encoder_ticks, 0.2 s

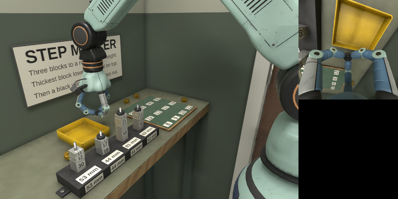R joints -10 28 96 -2 48 26, 501 85 52, 0 0 -100, 97 -26 1, 17, tips 0 -18 132, 13 8 132, -15 8 132. Torso joints 271. Base. Camera 12 482 354, 54 -75 -38, -82 -58 -1
1940,2368,3139,2023,2592,2343,17,0,-18,132,13,8,132,-15,8,132,271,0,0,2048

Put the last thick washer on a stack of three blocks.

1871,2320,3187,2014,2597,2417,2,0,-16,131,10,6,130,-12,7,130,271,0,0,2048
